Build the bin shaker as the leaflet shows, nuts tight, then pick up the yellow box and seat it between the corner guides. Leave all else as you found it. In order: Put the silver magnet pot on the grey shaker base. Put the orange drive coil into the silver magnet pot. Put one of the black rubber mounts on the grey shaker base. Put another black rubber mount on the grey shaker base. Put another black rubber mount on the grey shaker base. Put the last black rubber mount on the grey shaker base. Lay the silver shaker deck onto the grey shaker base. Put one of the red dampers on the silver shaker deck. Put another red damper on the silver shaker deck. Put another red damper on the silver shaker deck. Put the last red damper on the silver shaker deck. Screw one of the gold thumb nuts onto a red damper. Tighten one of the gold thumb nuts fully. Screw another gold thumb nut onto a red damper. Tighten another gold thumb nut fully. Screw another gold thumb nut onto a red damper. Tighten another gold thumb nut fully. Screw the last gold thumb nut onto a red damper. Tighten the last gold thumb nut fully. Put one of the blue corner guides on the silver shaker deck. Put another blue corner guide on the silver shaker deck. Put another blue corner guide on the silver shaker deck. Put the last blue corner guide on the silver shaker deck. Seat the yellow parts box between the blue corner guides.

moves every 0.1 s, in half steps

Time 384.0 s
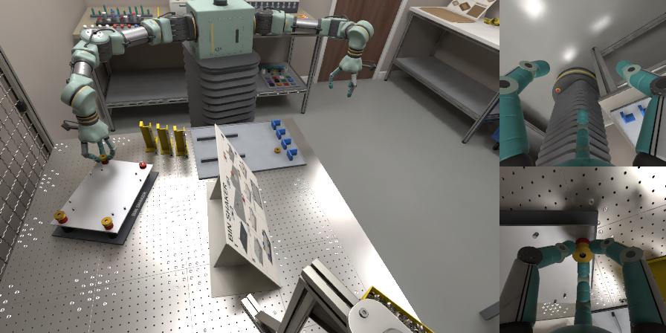C544 R377667432499600500567501574020t500482646i516509646m485510646e366597502 L614644540501600500520500402093t500555646i547473647m453473647e611601609

R501496504500634500500
R500496502498618500500
R500496502498600500500t500521488i471487481m525482482
R500496502500586500500t500516492i477491486m520485487
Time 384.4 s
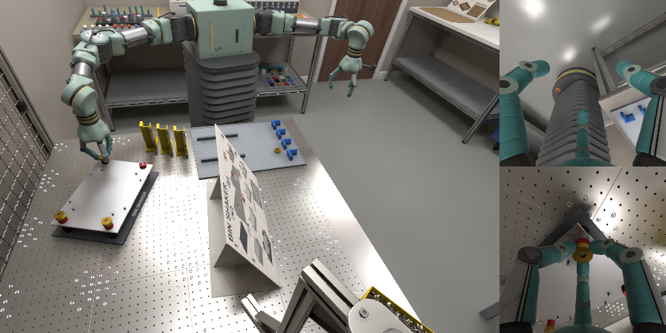C544 R377667432499600500599501514020t500481646i516509646m484509646e366598502 L614644540501600500520500402093t500555646i547473647m453473647e611601609

R500496502500580500500
R500496502500578500500
R501496504500578500500t500518491i475490485m521484486
R501496504500578500500t500520489i472488482m524482483
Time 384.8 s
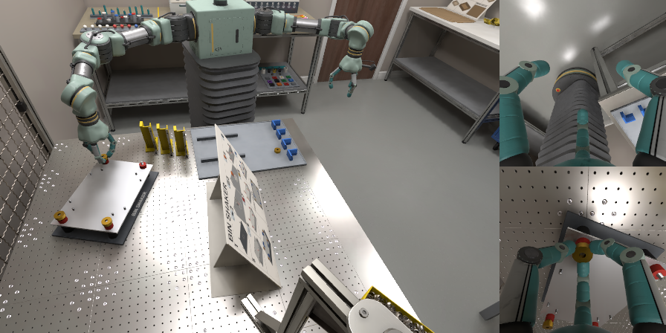C544 R377667432499600500595501469021t500481646i516509646m485510646e366598502 L614644540501600500520500402093t500555646i547473647m453473647e611601609

R499496504500580500500t500522487i470487479m526480480
R501496504500580500500t500523486i468486478m527479478
R501496504498580500500t500523487e506496497
R501496504498578500500i468488478
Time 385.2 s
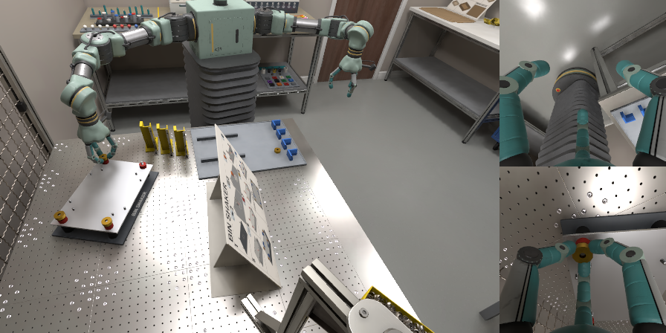C544 R377667432499600501572501430020t500482646i516508646m486511646e366599502 L614644540501600500520500402093t500555646i547473647m453473647e611601609

R501494504500574500500
R500496502500554498500i467490478m525476479
Rm524474479
hold
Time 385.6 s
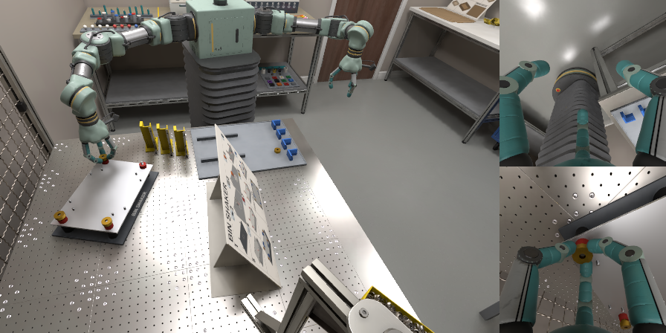C544 R377667433500600501545501411020t500482646i516505645m487514646e366598502 L614644540501600500520500402093t500555646i547473647m453473647e611601609

Ri467494480m523472478
R498496502500502500500
Ri467496480m523470478
hold
R496494501
Ri468497481m522469477
hold
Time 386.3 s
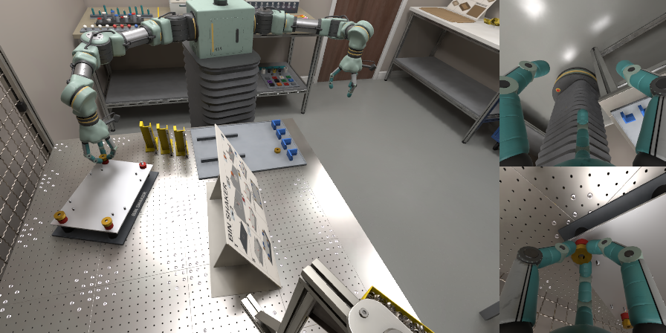C544 R377667433500600501543501410020t500482646i515505645m486513646e366598502 L614644540501600500520500402093t500555646i547473647m453473647e611601609

hold
R496496501498512500500t501523487i468498482m522468477
R496496501498522500500
R496496501500522500500
Rt501524487i468499482m522467476
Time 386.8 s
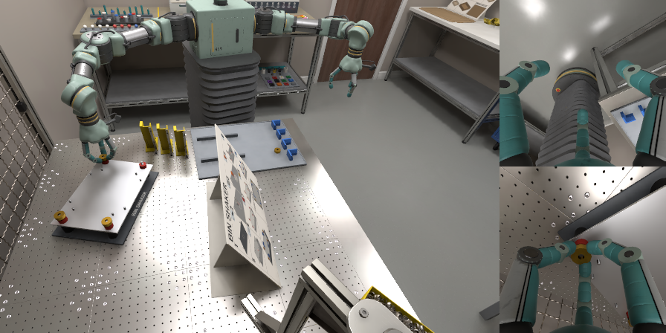C544 R378667433500600500536500407020t500482646i514506645m485513646e366599502 L614644540501600500520500402093t500555646i547473647m453473647e611601609

R494496501500508500500
hold
R494496503t501524486i469500482m522466475
Ri485487489
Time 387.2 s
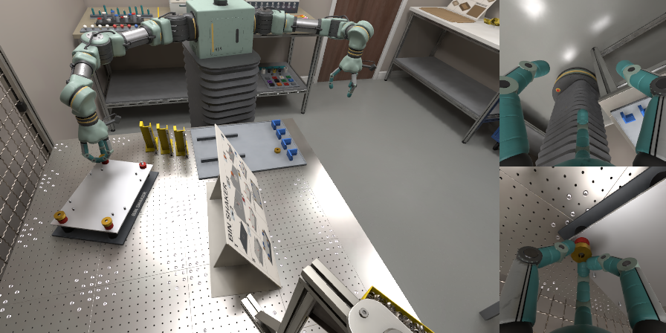C544 R376667432500600501533501406019t500482646i490513634m483503645e366599502 L614644540501600500520500402093t500555646i547473647m453473647e611601609

Rt500525485i502483498m525480480
R507494497498498500500t500520489i503486500m522504491
R507494495t500519490i500489498
R507490495t500490503i527513514m487518509
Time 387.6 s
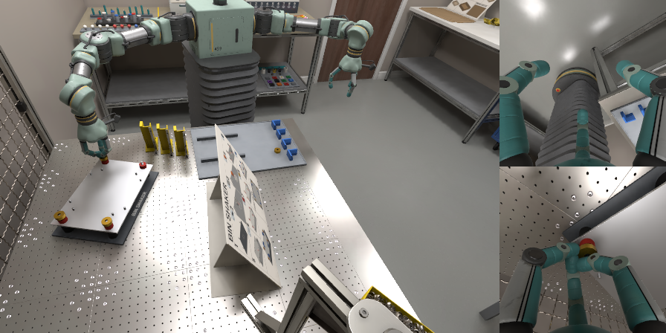C544 R376667434500600501532501405009t500487645i490503633m491489638e366599502 L614644540501600500520500402093t500555646i547473647m453473647e611601609

R507486495t500491501i527513513
R507482497t500495501i526509513m492518508
R504482499t500478503i520505508m499514503
R502482502t500499500i519506507m498509501
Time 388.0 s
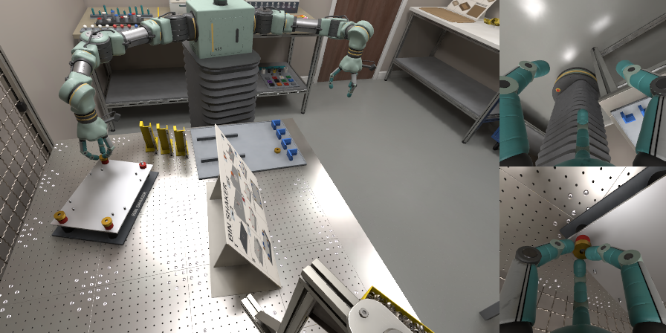C544 R377664432500600500532500405023t500475648i510509643m482507646e366598502 L615644540501600500520500402093t500555646i547473647m453473647e611601609

R501480504t500499499i522508505m495507500
R513480504500494500500t500504498i511504502m495504500
R535486499500486500500i502501499
R566492495500472500500i496499499
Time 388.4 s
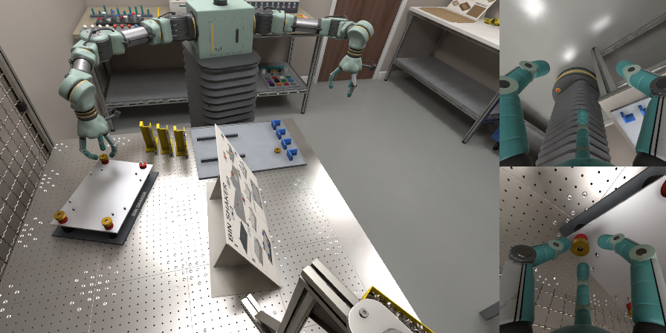C544 R379662432500600500535500406040t500473647i527515647m477514646e367596502 L614644540501600500520500402093t500555646i547473647m453473647e611601609

R600498493500460500500
R625498494500450500500
R638500498500446500500
R641500503500444500500
